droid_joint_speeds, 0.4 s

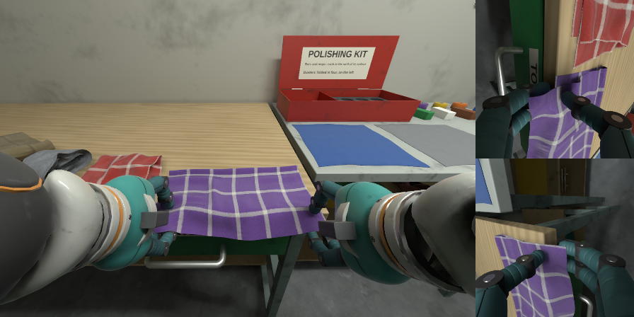R joints 71 49 -99 136 15 -90 -67, 371 -129 821, 64 1 -77, -77 -1 -64, 16, tips 0 -20 145, 12 13 146, -12 13 146. L joints 84 44 -110 133 -161 87 125, 384 118 823, 66 1 -75, 75 0 66, 14, tips 0 17 144, 12 -14 146, -12 -14 146. Torso joints 480. Base. Head 0 33. Camera 197 0 1055, 84 0 -54, 0 -100 0

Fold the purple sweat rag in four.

[0.02, -0.01, 0.03, 0.04, 0.05, -0.07, 0.02, 1.00, 0.000, 0.050, -0.020, 0.000, -0.037, -0.014, 0.000, -0.038, -0.014, 0.02, -0.01, 0.04, 0.09, 0.05, 0.09, 0.01, 1.00, 0.000, -0.039, -0.016, 0.000, 0.033, -0.012, 0.000, 0.031, -0.012, 0.000, 0.000, 0.000, 0.000, 0.00, 0.00]
